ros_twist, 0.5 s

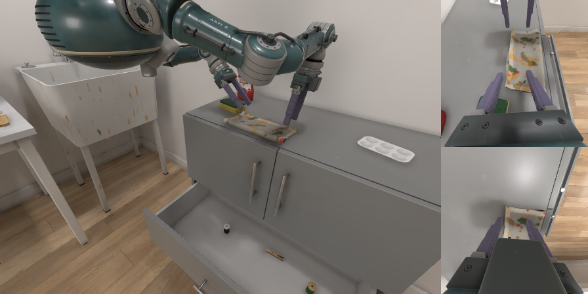R 291 -435 855, -6 8 -99, -100 3 6, 52. L 298 -257 858, 1 -73 -68, -99 -8 7, 52. Camera -300 -614 1114, 67 51 -54, 62 -79 1

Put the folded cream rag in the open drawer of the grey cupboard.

right_twist: {linear: {x: 0.022, y: 0.005, z: -0.022}, angular: {x: -0.01, y: 0.15, z: 0.00}}
right_gripper: {position: 0.052}
left_twist: {linear: {x: 0.020, y: -0.007, z: -0.025}, angular: {x: -0.04, y: 0.14, z: 0.23}}
left_gripper: {position: 0.052}
